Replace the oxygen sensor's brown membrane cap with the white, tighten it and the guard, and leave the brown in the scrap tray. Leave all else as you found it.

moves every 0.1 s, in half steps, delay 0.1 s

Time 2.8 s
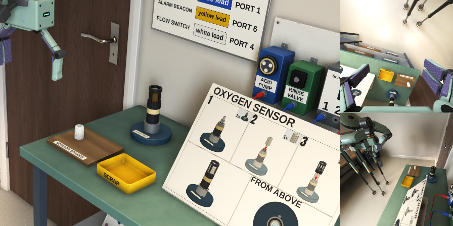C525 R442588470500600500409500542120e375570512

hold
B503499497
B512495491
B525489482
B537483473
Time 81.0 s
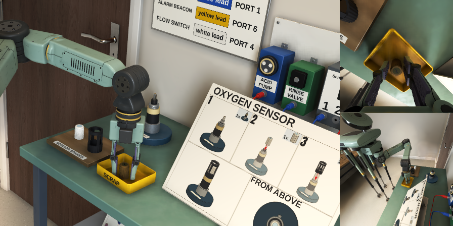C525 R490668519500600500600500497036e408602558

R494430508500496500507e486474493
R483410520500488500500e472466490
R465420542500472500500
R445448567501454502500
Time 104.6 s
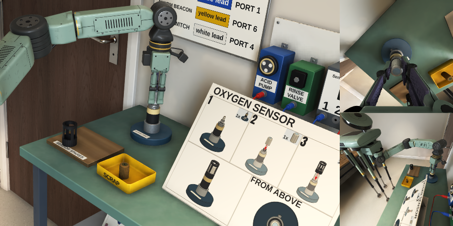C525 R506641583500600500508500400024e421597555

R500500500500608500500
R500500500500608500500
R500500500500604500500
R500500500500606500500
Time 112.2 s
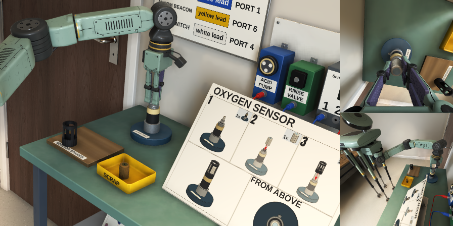C525 R506641583500600500443500418024e421599556

R500500500500608500500
R500500500500606500500
R500500500500606500500e496494498
R500500500500604500500
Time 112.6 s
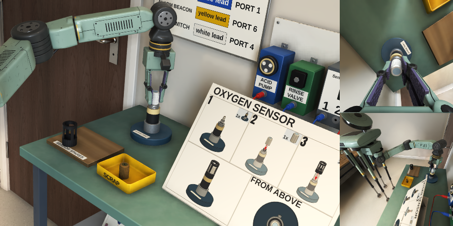C525 R506641583500600500402500483024e422600556

R498500501500604500500
R498500501500606500500
R498500501500598500500
R500500500500560500500
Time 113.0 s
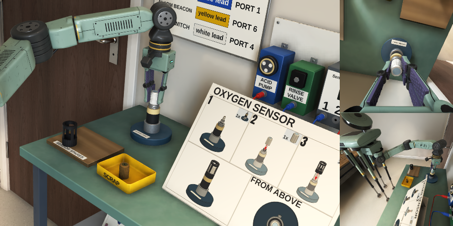C525 R506641583500600500417500555024e421600556

R500500500500522500500
hold
hold
R498500501500500500510
R498500501500500500508
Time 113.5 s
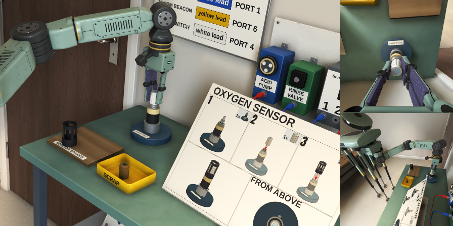C525 R506641583500600500428500569024e421601556

hold
hold
R502500499500490500500
R502500499500452500500
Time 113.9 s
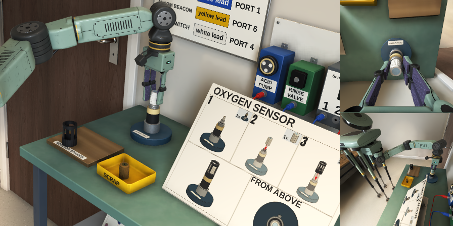C525 R505641583500600500428500569032e421601556

R500500500500414500500
R500500500500398500500
R500500500500394500500
R500500500500392500500
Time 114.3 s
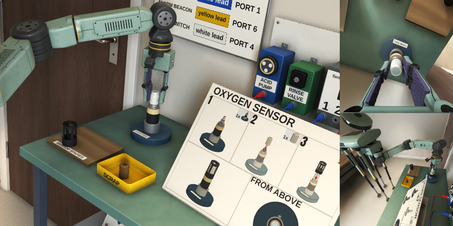C525 R505641583500600500403500525032e421600556

R500498500499392498500
R500498500499396498500
R500500500500396500500
R500502500500394500500
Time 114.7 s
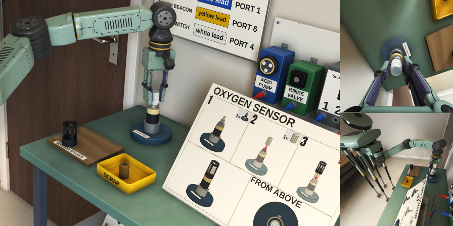C525 R506641583500600500414500448032e421598556

R500500500500392500500
R500498500500392500500
R500500500500394500500
R500500500500396500500
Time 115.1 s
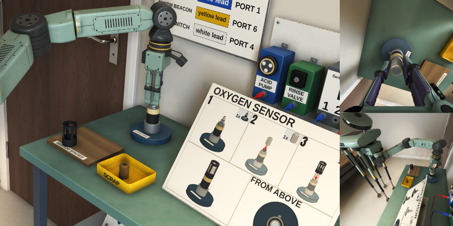C525 R506641583500600500476500403032e421595555

R500500500500396500500e499480493
R500500500500394500500
R500500500499394498500
R500500500499392498500
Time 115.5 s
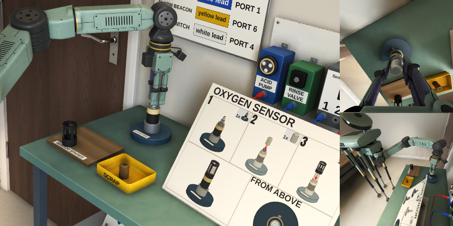C525 R505641583500600500550501413032e421591554

R500500500500394500500
R500498500500394500500
R500500500500392500500
R498500501500392500500e501500502
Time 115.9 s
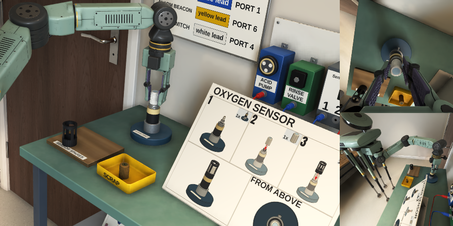C525 R506641583500600500597500474032e421588552

R500500500500392500500
R500500500500394500500
R500500500500392500500e501504502
R502498499500394500500
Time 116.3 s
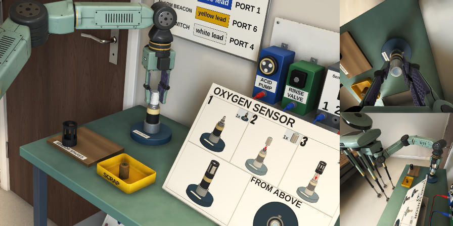C525 R505641583500600500586500550032e421586552

R500502500499406498500e501500502
R500500500500442500500
R500500500500478500500
hold
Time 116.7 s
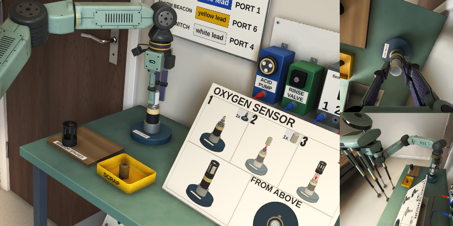C525 R505641583500600500539500592032e421587552

R500500500500500500468
hold
hold
hold
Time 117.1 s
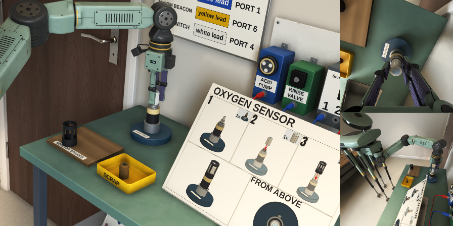C525 R506641583500600500538500593029e421587552

hold
hold
hold
hold
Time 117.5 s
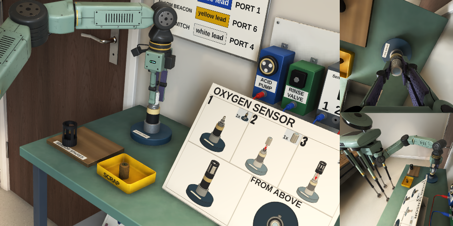C525 R506641582500600500538500593024e421587552

R500500500500510500500
R500500500500550500500
R500500500500590500500
R500500500500606500500
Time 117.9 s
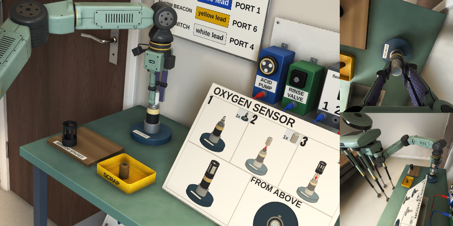C525 R505641582500600500552500586024e421588552

R501500502500610500500
R501500502500610500500
R501500502500612500500
R500500500500612500500
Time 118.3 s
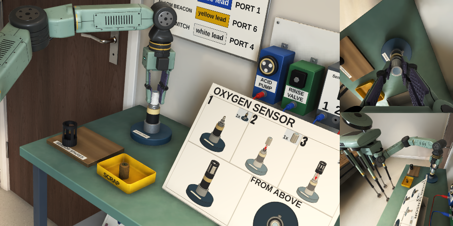C525 R505641583500600500597500523024e421591554

R500500500500612500500
R500500500500612500500
R500500500500610500500
R500500500500612500500
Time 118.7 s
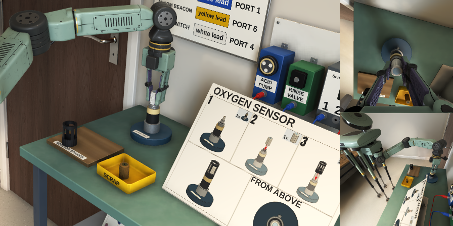C525 R505641583500600500584500445024e421594555

R500500500500610500500
R500500500500610500500
R500500500500608500500
R500500500500610500500
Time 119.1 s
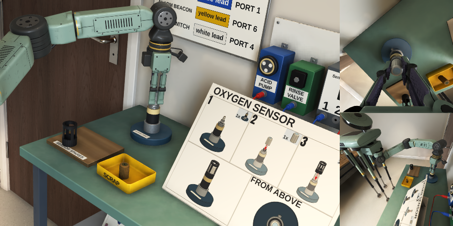C525 R505641583500600500516500401024e421597555

R500500500500612500500
R500500500500610500500
R500500500500610500500
R500500500500612500500
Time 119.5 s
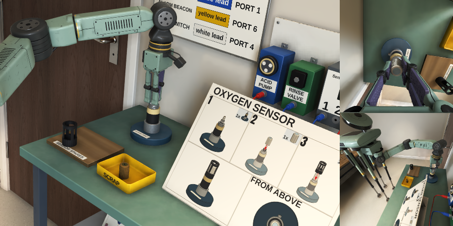C525 R506641583500600500440500420024e421599556

R499500498500610500500
R499500498500610500500
R500500500500604500500e497490497
R500500500500586500500
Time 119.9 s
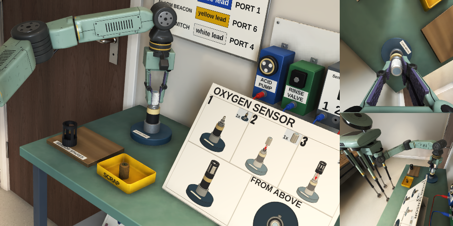C525 R506641583500600500401500489024e422601556

R500500500500566500500
R500500500500556500500
R498500501500554500500
R498500501500554500500
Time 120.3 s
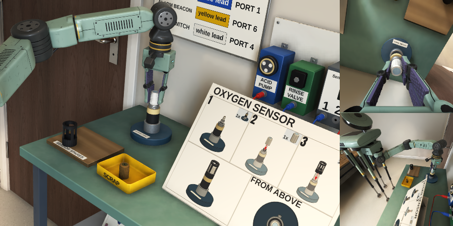C525 R506641583500600500409500542024e421600556

R500500500500552500500
R500500500500532500500
hold
hold
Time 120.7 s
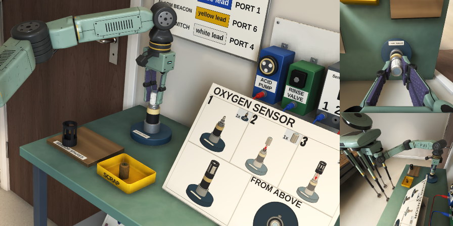C525 R506641582500600500426500568024e422600556

R500500503500504500516
hold
hold
R500500503
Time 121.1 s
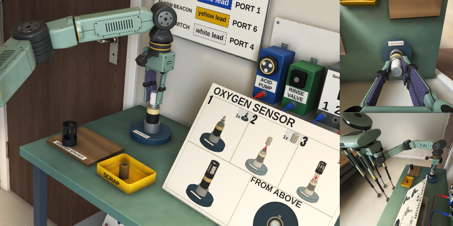C525 R506641582500600500428500569028e422600556

hold
hold
R500492500
R500466500
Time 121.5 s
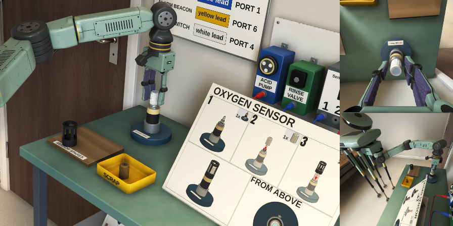C525 R505641583500600500428500569040e422600556

R495442497500490500520
R473436484500452500500
R447450472500414500500
R419478462500396500500
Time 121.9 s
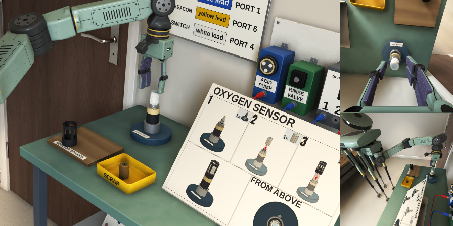C525 R502630581500600500414500551052e421595555

R401502451500388500500
R392512446499386498500
R392512446497386500500
R392512446497386500500e382468465
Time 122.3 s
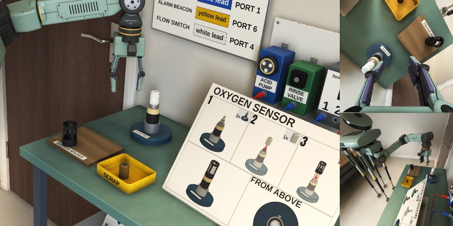C525 R481630570501600501404501473060e398591554

R392512446497386500500
R390514445497386500500e387476447
R397524446496388501500e398502454
R415550458496396501500e412510457
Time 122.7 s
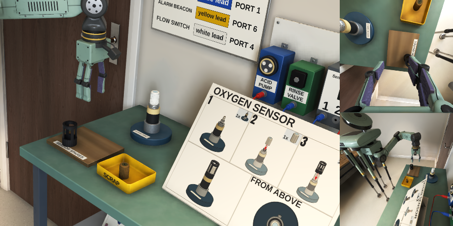C525 R459633559501600501455501411060e373585545

R438570469498410501500e437526473
R464572481498436501500e463544495
R488556492497466500500e484538506
R497532500498486501500
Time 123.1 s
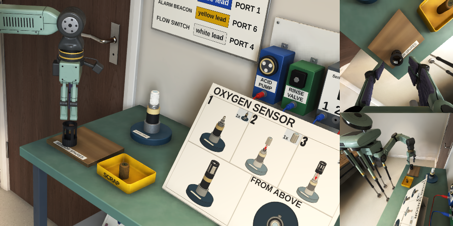C525 R448646553500600500510500400060e359590539

R500510500
R500500500500500500500
R500500500
R500506500
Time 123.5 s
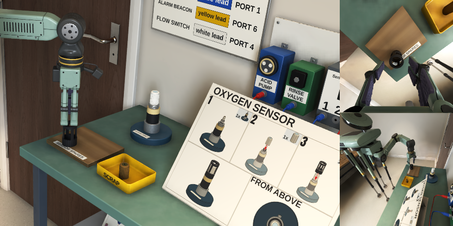C525 R447649553500600500513500401060e358592540

R502530499
R502554499
R500564500
R500562500
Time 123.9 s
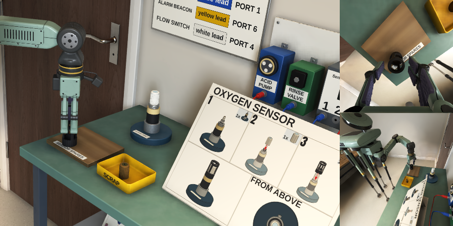C525 R448656553500600500513500401060e358595540

R500548500
R500532500
hold
R500504500
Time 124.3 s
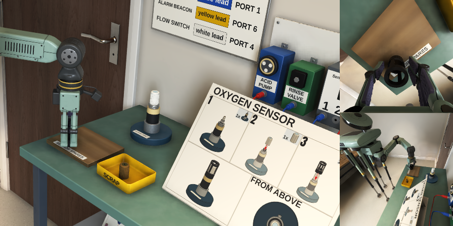C525 R448666553500600500513500401061e358599542

R500500500500500500460
R500500500500500500460
R500500500500500500460
R499500498500500500460
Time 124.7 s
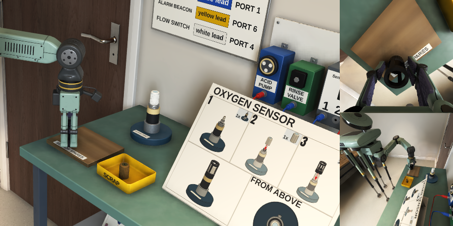C525 R448666553500600500513500401052e358600542

R499500498500500500460
R500500500500500500460
hold
hold
